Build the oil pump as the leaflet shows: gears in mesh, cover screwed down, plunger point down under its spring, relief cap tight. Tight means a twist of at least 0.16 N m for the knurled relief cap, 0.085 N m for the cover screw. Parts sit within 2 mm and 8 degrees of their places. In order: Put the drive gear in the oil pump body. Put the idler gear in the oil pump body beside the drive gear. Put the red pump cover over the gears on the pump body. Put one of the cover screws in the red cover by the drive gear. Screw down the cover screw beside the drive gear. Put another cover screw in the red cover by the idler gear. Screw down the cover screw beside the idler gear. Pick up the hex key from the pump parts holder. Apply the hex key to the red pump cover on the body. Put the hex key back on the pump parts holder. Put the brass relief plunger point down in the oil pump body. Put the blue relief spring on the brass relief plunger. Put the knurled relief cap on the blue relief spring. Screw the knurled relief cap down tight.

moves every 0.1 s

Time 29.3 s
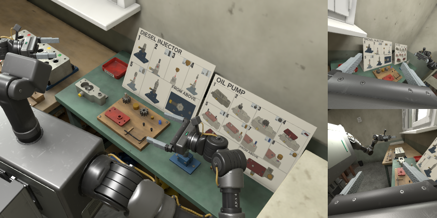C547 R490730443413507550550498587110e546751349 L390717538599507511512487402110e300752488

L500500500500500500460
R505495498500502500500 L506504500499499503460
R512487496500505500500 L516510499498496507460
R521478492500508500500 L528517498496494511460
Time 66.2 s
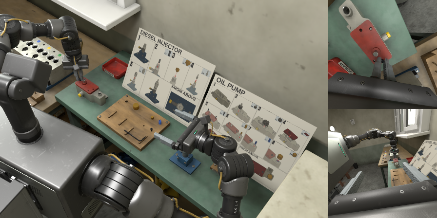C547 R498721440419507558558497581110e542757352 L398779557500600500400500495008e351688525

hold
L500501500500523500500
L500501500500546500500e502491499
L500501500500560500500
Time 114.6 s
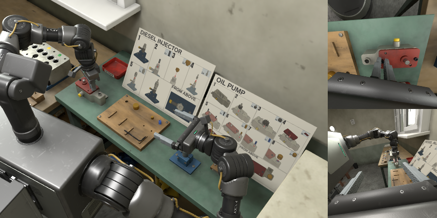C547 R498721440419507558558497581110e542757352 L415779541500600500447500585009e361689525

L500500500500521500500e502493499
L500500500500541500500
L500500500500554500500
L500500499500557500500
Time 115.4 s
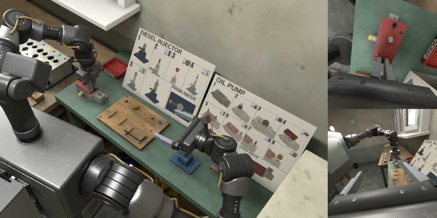C547 R498721440419507558558497581110e542757352 L415779541500600500569500572009e363682524

L500500499500557501500e502496499
L500500499500557501500
L500500499500557500500e500501500
L500500499500557500500
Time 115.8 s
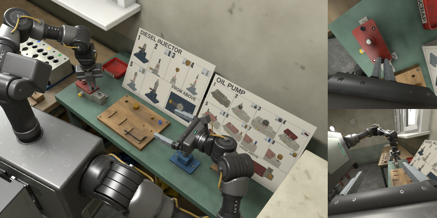C547 R498721440419507558558498581110e542757352 L415779541500600500600500504009e364681523

L500499499500557500500e500500500
L500499499500556500500e500500500
L500499499500557500500
L499499499500557500500e500500500
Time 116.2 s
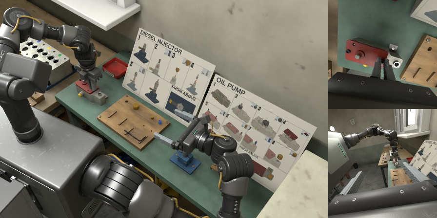C547 R498721440419507558558498581110e542757352 L415780541500600500575500433009e364680523

L499499499500557500500
L499499499500557500500e499503501
L499499499500557501500
L499499499500557501500e499504501
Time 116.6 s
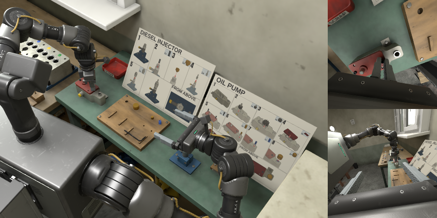C547 R498721440419507558558497581110e542757352 L415780541500600500508500400009e364680523

L499499499500558500500
L499499499499557500500e499501500
L499499500500556500500e500500500
L499499500500557501500
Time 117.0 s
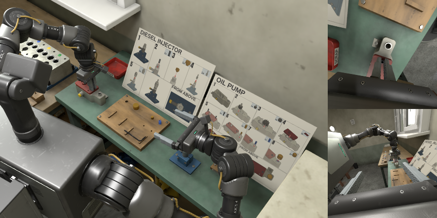C547 R498721440419507558558498581110e542757352 L415780541500600500436500423009e364681523

L499499500500557501500
L499499500500554501500
L499499500500535500500
L499499500500516500500
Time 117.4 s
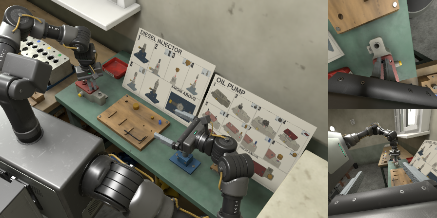C547 R498721440419507558558498581110e542757352 L415780541500600500404500473009e365678523

hold
hold
hold
L500499500500499500510
L500499500500499500505
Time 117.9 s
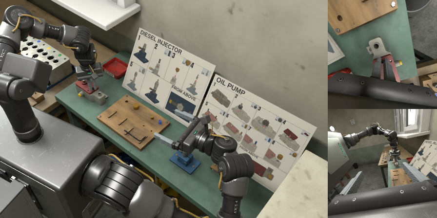C547 R498721440419507558558498581110e542757352 L415780541500600500403500474009e365678523

hold
hold
hold
hold
hold
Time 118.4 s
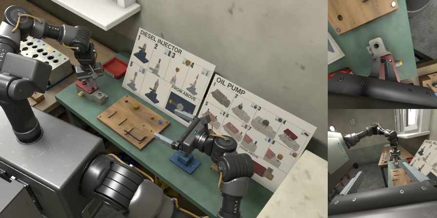C547 R498721440419507558558497581110e542757352 L415779541500600500404500474014e365678522

hold
L500500500500496500500
L500501500500489500500
L499501499500475500500
L499501499500458500500
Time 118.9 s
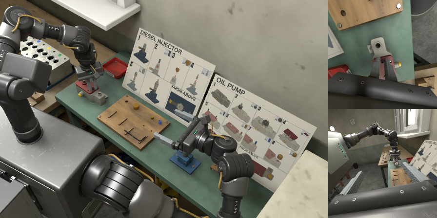C547 R498721440419507558558497581110e542757352 L415780541500600500409500459014e365679523

L499500500500445500500
L500500500500440500500
L500500500500440500500
L500500500500441500500
